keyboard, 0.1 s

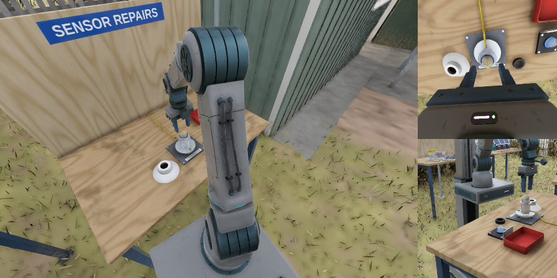R -122 533 559, -1 100 0, 76 0 65, 51. Base. Camera 694, 0 74 67, 100 0 0

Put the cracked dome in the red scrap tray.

> f9
